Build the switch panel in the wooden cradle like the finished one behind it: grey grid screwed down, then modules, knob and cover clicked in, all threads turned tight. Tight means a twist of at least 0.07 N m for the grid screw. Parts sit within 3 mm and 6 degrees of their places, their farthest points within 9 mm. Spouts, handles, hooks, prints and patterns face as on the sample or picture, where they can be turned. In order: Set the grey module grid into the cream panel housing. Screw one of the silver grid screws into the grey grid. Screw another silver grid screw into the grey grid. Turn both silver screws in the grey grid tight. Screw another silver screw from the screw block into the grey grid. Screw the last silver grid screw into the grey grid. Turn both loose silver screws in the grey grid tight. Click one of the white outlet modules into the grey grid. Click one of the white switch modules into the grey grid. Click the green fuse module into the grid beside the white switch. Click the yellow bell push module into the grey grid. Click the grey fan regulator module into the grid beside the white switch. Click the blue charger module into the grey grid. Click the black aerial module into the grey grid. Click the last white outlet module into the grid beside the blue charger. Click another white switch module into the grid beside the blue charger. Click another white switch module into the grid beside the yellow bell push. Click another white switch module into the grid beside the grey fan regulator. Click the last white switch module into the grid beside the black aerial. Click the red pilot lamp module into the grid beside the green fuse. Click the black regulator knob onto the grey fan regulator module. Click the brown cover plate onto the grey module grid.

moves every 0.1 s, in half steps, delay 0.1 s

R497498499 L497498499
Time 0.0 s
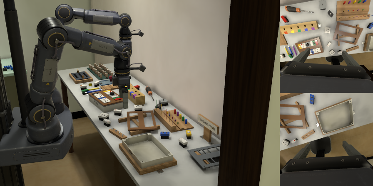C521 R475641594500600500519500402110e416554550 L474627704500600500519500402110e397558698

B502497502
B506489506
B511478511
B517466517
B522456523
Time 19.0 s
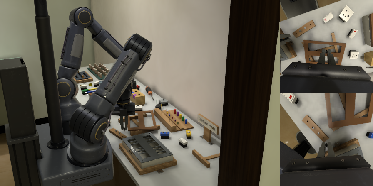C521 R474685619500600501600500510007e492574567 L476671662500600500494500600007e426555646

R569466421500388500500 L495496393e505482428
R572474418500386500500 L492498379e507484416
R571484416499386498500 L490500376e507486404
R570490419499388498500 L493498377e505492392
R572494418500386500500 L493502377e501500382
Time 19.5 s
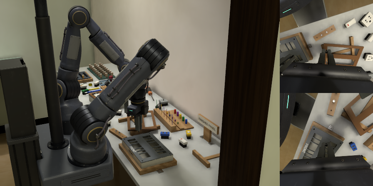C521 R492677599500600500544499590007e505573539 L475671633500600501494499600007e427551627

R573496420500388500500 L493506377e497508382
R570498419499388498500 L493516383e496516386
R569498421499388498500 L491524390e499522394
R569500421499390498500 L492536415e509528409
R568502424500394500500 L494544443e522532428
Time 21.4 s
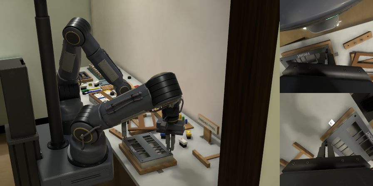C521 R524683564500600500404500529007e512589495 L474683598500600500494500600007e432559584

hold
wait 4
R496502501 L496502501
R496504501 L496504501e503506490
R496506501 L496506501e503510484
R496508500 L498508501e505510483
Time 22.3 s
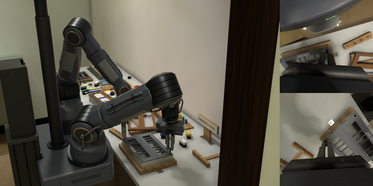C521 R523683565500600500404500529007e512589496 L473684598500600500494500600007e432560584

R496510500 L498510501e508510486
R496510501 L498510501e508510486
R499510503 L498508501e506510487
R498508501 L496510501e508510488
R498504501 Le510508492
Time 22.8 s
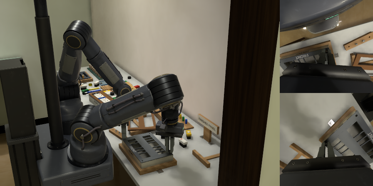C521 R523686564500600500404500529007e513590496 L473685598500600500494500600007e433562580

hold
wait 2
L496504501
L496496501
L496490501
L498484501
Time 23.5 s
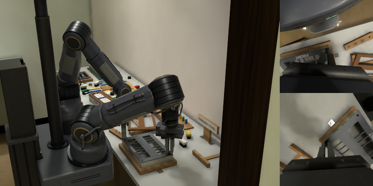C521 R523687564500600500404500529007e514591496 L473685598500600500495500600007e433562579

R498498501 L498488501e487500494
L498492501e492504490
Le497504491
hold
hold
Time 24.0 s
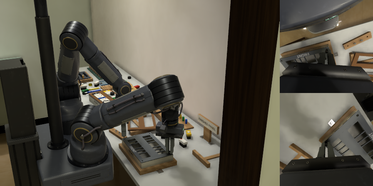C521 R523687564500600500404500529007e514591496 L473683598500600500495500600007e430562577

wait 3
L501502502
L501504502
L501508502
L499510503
L499510503
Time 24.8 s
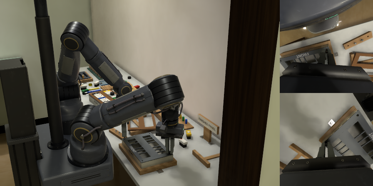C521 R523687564500600500404500529007e514591496 L474684598500600500494500600007e431563577

L498510501
L498510501
L498510501
hold
hold
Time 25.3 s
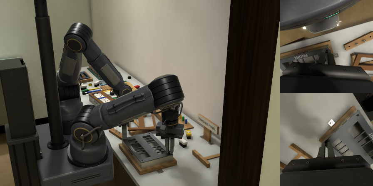C521 R523687564500600500404500529007e514591496 L474687598500600500494500600007e434564577

hold
R498502501 L498502501
R498504501 L498504501
R498504501 L498504501
R498504501500508500500 L499504503500508500500
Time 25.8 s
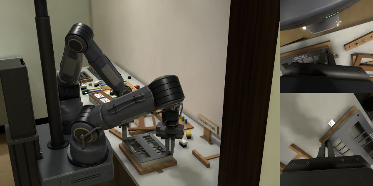C521 R523688564500600500404500529007e514591496 L474688598500600501495499600007e435564577

R498502501500548500500 L499502503499550498500
R498500501500594500500 L498500501499594498500
R498500501500616500500e493480515 L498500501500616500500
R498500501500622500500 L498500501500620500500
R498500501500622500500 L498500501500620500500
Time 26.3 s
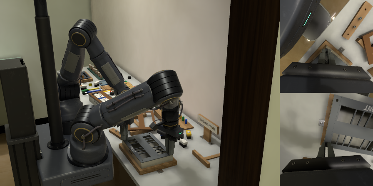C521 R523688564500600500443500582007e513588499 L474688598500600501558499582007e437561585

R498500501500622500500 L497500499500622500500
R498500501500622500500e492480520 L496500500500622500500
R498500501500624500500 L496500500498622501500
R498500501500622500500 L496500501498620501500
R497500499498620501500 L496500501500620500500
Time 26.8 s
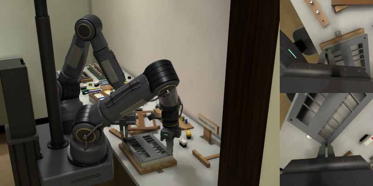C521 R523688564500600500547500588007e510581504 L474688598501600500599499485007e441558599

R497500499498622501500e491482522 L496500501500622500500
R497500499498622501500 L496500501500622500500
R497500499498622501500 L496500501500620500500
R497500499498622501500 L497500503501618502500
R497500499498622501500e489484523 L497500503501620502500
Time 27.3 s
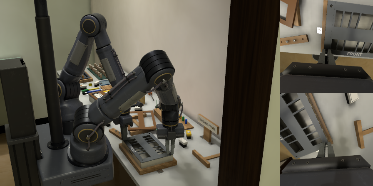C521 R523688565500600500600500497007e507576510 L473688598501600500531499405007e445557611

R497500499500622500500 L497500503500622500500
R497500499500622500500 L497500503500622500500
R496500501498622501500 L497500503501620502500
R496500501498620501500 L497500503501618502500
R496500501500622500500e490486525 L497500503500622500500
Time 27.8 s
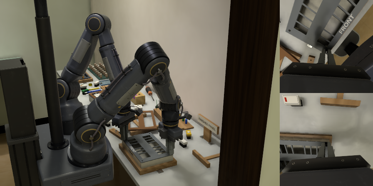C521 R523688564500600500542500409007e503571517 L473688598500600499429500430007e448560623

R496500501500622500500 L497500503500620500500
R496500501500620500500 L497500503502620499500
R496500501500622500500 L499500503502622499500
R496500501500620500500 L499500503503620501500
R496500501500622500500 L499500503500620500500
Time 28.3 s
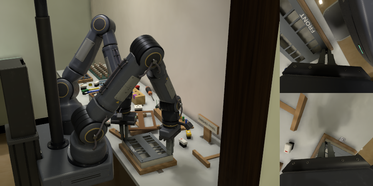C521 R523688564500600500438500421007e499566524 L473688598500600500405500531007e452564635

R498500501500624500500e486490531 L499500503500622500500
R498500501500620500500 L499500503502620499500
R498500501500620500500 L499498503502620499500
R496500501500622500500 L499498503500622500500
R496500501500620500500e469490567 L499500503500620500500
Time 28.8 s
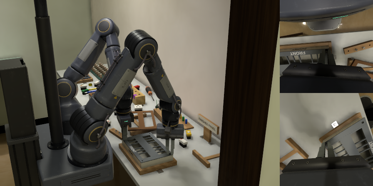C521 R523688564500600500402500521007e495563533 L474688598500600500486500599007e456570645

R496500501500622500500e456492593 L499500503502622499500
R496500501500614500500e452500601 L498500501502614499500
R498500501500570500500 L499498503502572499500
R498500501500528500500 L499498503500530500500
hold
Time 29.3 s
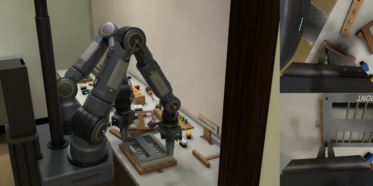C521 R523688564500600500453500588007e485562552 L474688598500600500566500575007e458576653

L499498503502500499500
R498500501500498500510 L499500503502498499510
R498500501500498500507 L499500503502498499507
hold
hold
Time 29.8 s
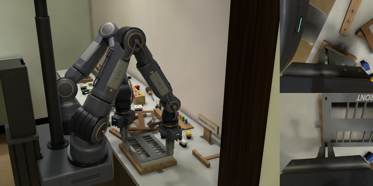C521 R523688564500600500453500588008e485562552 L474688598501600500567500574007e458576653

hold
L497498499
R499498498500492500500e498500507 L497498499500492500500
R499498498500452500500e496502512 L497500499500450500500
R498498501500408500500 L497500499500406500500
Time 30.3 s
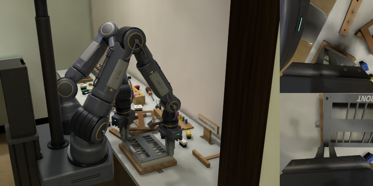C521 R523688564500600500448500585014e485562553 L474688598501600500562500578014e458575653

R496500501500384500500 L497498499500384500500
R499498498500380500500 L497498499500380500500
R499498498502380499500 L497500499500380500500
R498498501502376499500 L497500499500376500500
R498498501500380500500 L497498499500380500500
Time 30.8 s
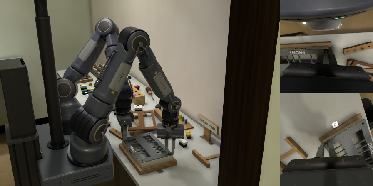C521 R523688564500600501400500497014e488562546 L473688598500600500463500593014e456569645

R498498501500380500500 L498498501500380500500
R497498499500380500500 L498498501502378499500
R497500499500380500500 L497500499502378499500
R498500501500380500500 L497500499500380500500
R500498500500380500500 L498498501500380500500
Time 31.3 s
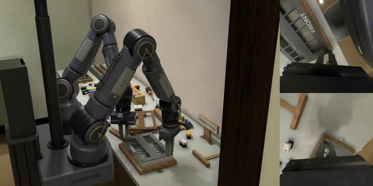C521 R523688564500600500458500409014e493563536 L473688598500600500400500508014e452564635

R499498498500380500500 L498498501500380500500
R497498499500380500500 L497498499500380500500
R498498501500380500500 L497500499500380500500
R498498501500378500500 L498500501500378500500
R498500501500380500500 L498500501500380500500
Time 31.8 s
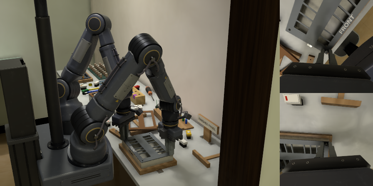C521 R523688564500600500563500422014e498565527 L473688598500600499448499414014e449560624

R498500501500380500500e520518467 L498498501500380500500
R497498499500380500500 L497498499500380500500
R497498499500378500500 L497498499500380500500
R498498501500378500500 L498500501502380499500
R498500501500380500500 L498500501502380499500
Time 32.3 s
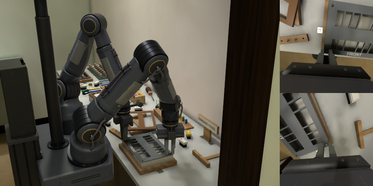C521 R523688564500600500598500521014e502570518 L473688598500600499553499415014e445558612

R498498501500380500500 L497498499500380500500
R498498501500378500500 L498498501500380500500
R498498501500378500500 L498500501500378500500
R498500501500378500500 L498500501500378500500
R498500501500376500500 L497498499499378498500
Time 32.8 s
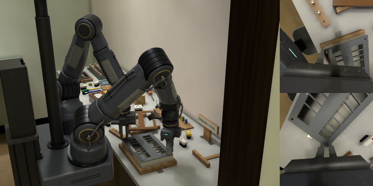C521 R523688564500600500526500596014e506574512 L473688598500600500600500509014e441558600

R498498501502378499500e513524472 L497498499500380500500
R498498501502380499500e515530467 L498500501500380500500
R498498501500380500500e517534466 L498500501502380499500
R498498501500378500500 L498500501502378499500
R498498501500386500486e516534473 L498498501500386500486
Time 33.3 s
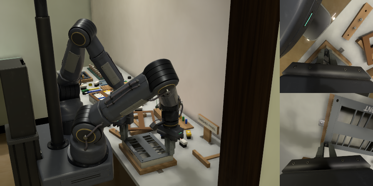C521 R523688564500600500425500566014e510581504 L473688598500600501536499593014e437561585

R498498501500428500500 L498498501500430500500
L498500501500474500500
hold
hold
hold
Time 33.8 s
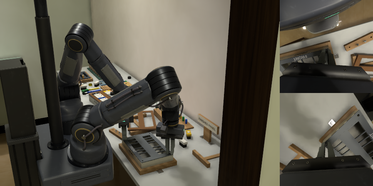C521 R523688564500600500404500529007e512586500 L474688598500600501494499600007e435564577

hold
hold
hold
hold
R496500501
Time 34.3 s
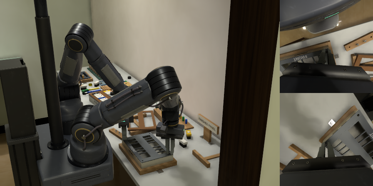C521 R523688564500600500404500530007e512585500 L474688598500600501495499600007e435564577

hold
hold
R496500501500548500500 L496500501500548500500
R496500501500598500500e494484513 L496500501500598500500
R496500501499620498500 L496500501500620500500
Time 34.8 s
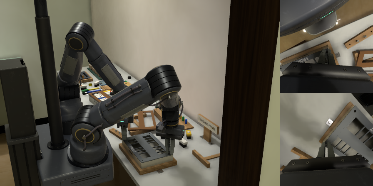C521 R523688564500600500413500550007e511585501 L473688598500600501518499598007e435563579

R496500501499622498500 L498500501500620500500
R496500501500622500500 L498500501498620501500
R496500501500624500500 L498500501498624501500
R496500500500622500500e491482522 L498500501498624501500
R496500500500622500500 L498500501498622501500
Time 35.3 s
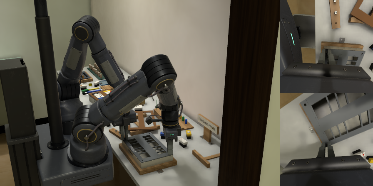C521 R523688564501600500506500600007e508578507 L473688598501600500596499528007e439559594

R496500500500622500500 L498500501500620500500
R496500500498624501500 L498500501500622500500
R496500500498624501500 L498500501500622500500
R496500500500620500500 L498500501500618500500
R496500500500622500500 L496500501500620500500
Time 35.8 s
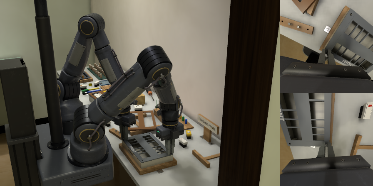C521 R523688564500600500592500540007e505573513 L473688598501600500569499427007e443557606

R496500500500622500500e491488522 L496500501500622500500
R496500500500622500500 L496500501501622502500
R496500500500624500500 L496498501501622502500
R496500500500624500500 L496500501501622502500
R496500500500622500500 L497500503500622500500
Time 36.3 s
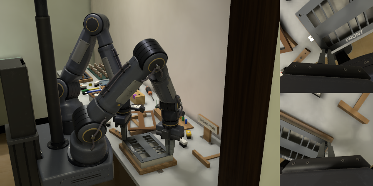C521 R523688565500600500577500436007e502569520 L473688598500600500466500406007e447558618

R496500500500622500500 L497500503500622500500
R496500500500622500500 L497500503501622502500
R496500500501622502500 L497500503501620502500
R496500500501622502500 L499500503500620500500
R496500500500620500500 L499500503500620500500
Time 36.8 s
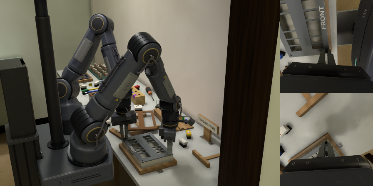C521 R523688565500600501477501403007e497565528 L473688598500600500401500489007e451562630

R496500500498620501500e485494533 L499500503500620500500
R496500500500620500500 L499498503500618500500
R496500500500620500500 L499498503502620499500
R496500501500622500500 L499500503502620499500
R496500501500622500500 L497500503500620500500
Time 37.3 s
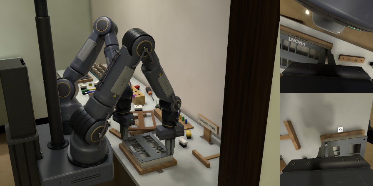C521 R523688564501600501403501477007e492562537 L473688598500600500446500584007e454567641

R496500501500620500500 L499500503500620500500
R496500501500620500500 L499498503500622500500
R494502500500622500500e470504569 L499498503502622499500
R496502500500616500500e461510589 L499500503502614499500
R496500501500572500500 L499500503502572499500
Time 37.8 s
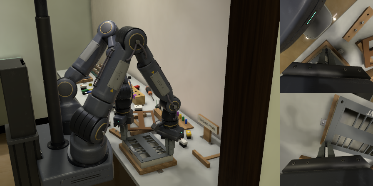C521 R523688564501600500435500576007e486562550 L473688598501600500549500587007e457574651

R496500501500526500500
L498498501502504499500
hold
hold
R496500501500500500510 L499498503500498500510
R496500501500500500507 L499498503500498500507
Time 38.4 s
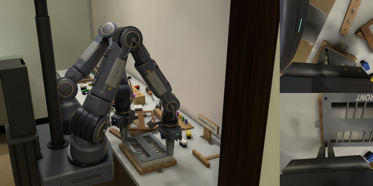C521 R523688564501600500453500588007e482563558 L473688598501600500567500574007e458576653

hold
hold
hold
hold
R497498499500490500500e497504510 L497500499502492499500
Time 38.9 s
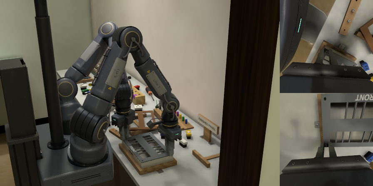C521 R523688565501600500453500589014e482563558 L474688599501600500567500574015e458575653

R497498499500450500500e501502502 L497500499500450500500
R497500499500406500500 L497500499500406500500
R499500498500386500500 L497498499500384500500
R499498498500382500500 L499498498500380500500
R500498500500380500500 L497500499500380500500
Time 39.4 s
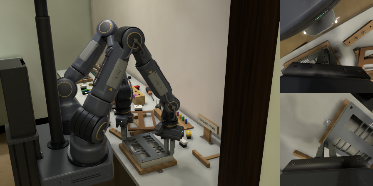C521 R523688565501600500408500540014e484562554 L473688599500600500506500600014e457572649

R500498500500380500500 L497500499500380500500
R498498501500378500500 L497498499500378500500
R497498499500378500500 L497498499500378500500
R497500499500380500500 L497498499500380500500
R497500499500382500500 L497500499500380500500
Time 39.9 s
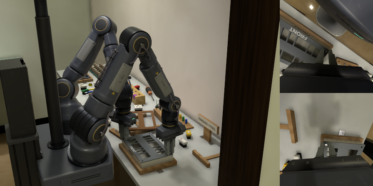C521 R523688565500600500423500436014e490562543 L473688598500600500414500550014e454566639

R498498501500378500500 L500500500500378500500
R498498501500380500500 L498498501500380500500
R500498500500378500500 L498498501502376499500
R499498498500378500500 L497500499500378500500
R497498499500378500500 L499500498500380500500
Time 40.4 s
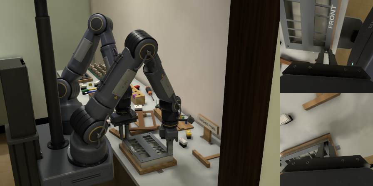C521 R523688565500600500523500403014e495563533 L473688598500600500417500445014e450561629

R498500501500380500500 L498500501500380500500
R498500501500378500500 L497498499500378500500
R498498501500380500500e521518465 L497498499500380500500
R498498501500378500500 L498498501500378500500
R498498501500380500500 L498500501500380500500
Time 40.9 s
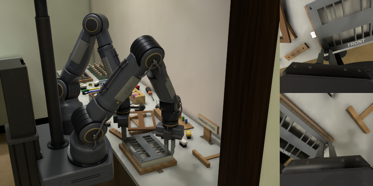C521 R523688565500600500597500477014e500567524 L473688598500600499512499401014e446558617

R498500501500380500500 L498500501500382500500
R497500499500380500500 L498500501500382500500
R498498501500378500500 L497498499500378500500
R498498501500380500500 L497498499500380500500
R498498501500380500500 L498500501500382500500
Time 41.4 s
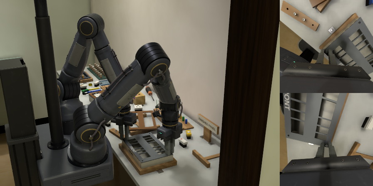C521 R523688565500600499565500576014e504571516 L473688598500600500594499465014e443557605

R497500499500378500500 L498500501500378500500
R498500501502378499500 L497498499500378500500
R498498501502380499500 L497498499500380500500
R498498501500378500500e516528468 L498500501502380499500
R498498501500380500500 L498500501502380499500
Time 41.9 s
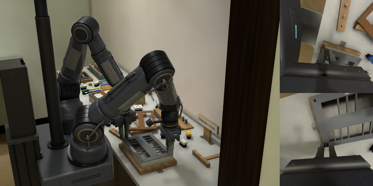C521 R523688564500600500462500593014e507576510 L473688598500600500573500568014e439559592

R498500501500396500500e516528473 L498500501500396500500
R498498501500412500500 L498498501500414500500
R496500501500424500486e516532473 L498498501500426500486
R498498501500448500500e514532474 L498500501500450500500
L496500501500478500500
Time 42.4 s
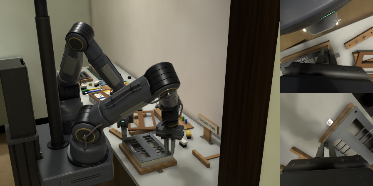C521 R523688564500600500406500533014e511583503 L473688598500600500499500600014e435563579

hold
hold
hold
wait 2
R496498501499548498500 L498500501500550500500e509486531
R496498501499598498500 L498500501500598500500
